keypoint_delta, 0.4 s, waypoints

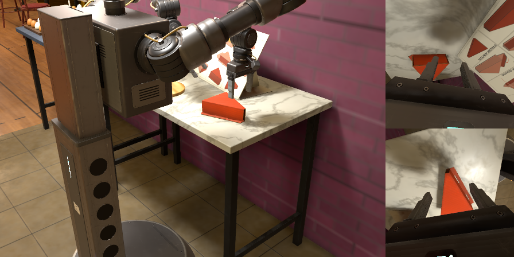R 168 581 1418, -2 100 2, -76 0 -66, 85. L 19 562 1611, 52 85 0, 65 -40 64, 50. Base. Camera 1497, -1 46 89, 100 2 0

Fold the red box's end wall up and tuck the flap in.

done
